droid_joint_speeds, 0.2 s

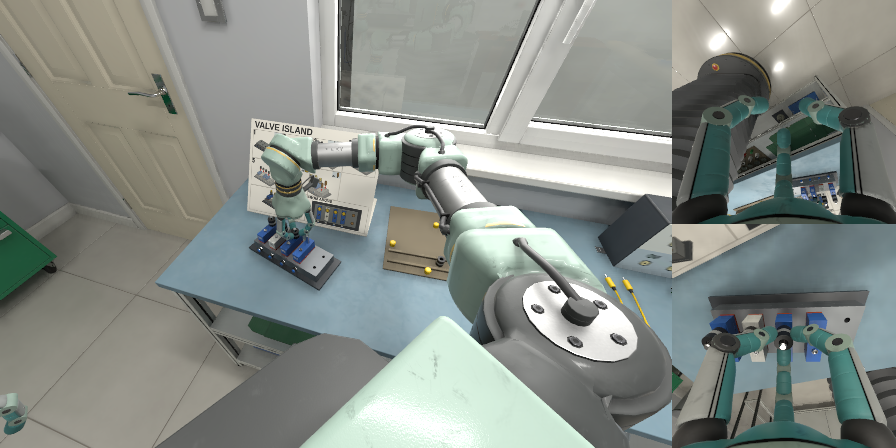R joints 80 43 -89 92 -131 100 32, 542 -258 864, 5 0 -100, -97 23 -5, 18, tips 0 -17 146, 15 8 146, -14 8 146. L joints 87 62 -83 126 -128 117 56, 391 291 959, 0 1 -100, 86 51 0, 41, tips 0 28 146, 25 -14 147, -25 -15 147. Torso joints 358. Base. Head -38 46. Camera 90 -49 1394, 55 -43 -72, -61 -79 0

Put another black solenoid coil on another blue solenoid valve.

[0.00, 0.00, 0.00, 0.00, 0.00, 0.00, 0.00, 0.89, 0.000, -0.032, 0.011, 0.012, 0.010, 0.006, -0.020, 0.015, 0.010, 0.00, 0.00, 0.00, 0.00, 0.00, 0.00, 0.00, 0.71, 0.000, 0.000, 0.000, 0.000, 0.000, 0.000, 0.000, 0.000, 0.000, 0.000, 0.000, 0.000, 0.00, 0.00, 0.00]
